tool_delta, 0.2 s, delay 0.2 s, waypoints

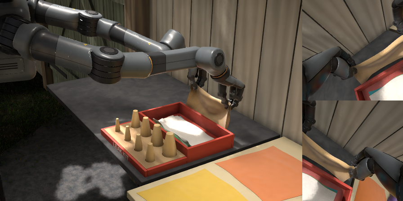R 274 586 1307, 0 100 1, 87 0 50, 0, tips 17 41 122, 24 57 124, 6 55 123, -14 43 56. L 178 582 1477, 1 100 2, -86 2 -52, 0, tips 19 -41 122, 24 -57 123, 6 -48 125, -14 -43 57. Base. Camera 722, 0 40 92, 100 0 0

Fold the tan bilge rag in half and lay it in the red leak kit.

R499489504500500500501t502513495i499492497m500494498r500500500 L499512505500500500500t500487495i500503499m500509495r500501501 B500500500
